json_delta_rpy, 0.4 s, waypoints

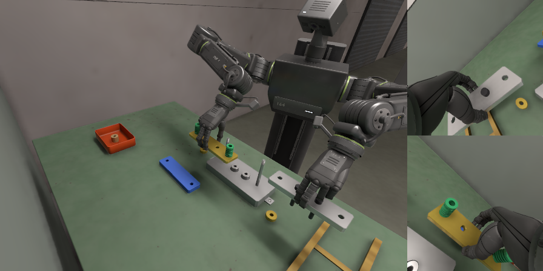R 571 -168 992, 0 0 -100, 95 -32 0, 43, tips 13 10 105, 20 66 106, 5 66 105, -9 35 47, -18 35 43. L 646 119 1009, 0 0 -100, -95 30 0, 43, tips 12 -11 105, 20 -67 105, 6 -67 105, -8 -36 47, -18 -35 42. Camera 1062 68 1368, -74 -40 -54, -51 86 7

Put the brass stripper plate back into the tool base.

{"right": {"position": {"x": -46.9, "y": 81.4, "z": 18.0}, "rotation": {"roll": 0.0, "pitch": 0.1, "yaw": 0.5}, "grip": 0.35, "thumb": {"thumb_x": 2.5, "thumb_y": 32.4, "thumb_z": -9.0}, "index": {"index_x": -1.4, "index_y": -16.8, "index_z": -3.1}, "middle": {"middle_x": -0.3, "middle_y": -16.8, "middle_z": -5.0}, "ring": {"ring_x": 0.0, "ring_y": 0.5, "ring_z": -0.6}, "little": {"little_x": 0.3, "little_y": 0.0, "little_z": -0.1}}, "left": {"position": {"x": -1.5, "y": 0.8, "z": 3.6}, "rotation": {"roll": 0.0, "pitch": -0.1, "yaw": 0.0}, "grip": 0.35, "thumb": {"thumb_x": 4.0, "thumb_y": -35.0, "thumb_z": -11.0}, "index": {"index_x": -2.3, "index_y": 19.0, "index_z": -4.0}, "middle": {"middle_x": -1.0, "middle_y": 17.1, "middle_z": -5.8}, "ring": {"ring_x": -0.1, "ring_y": 0.3, "ring_z": 0.2}, "little": {"little_x": 0.4, "little_y": 0.4, "little_z": 0.4}}}
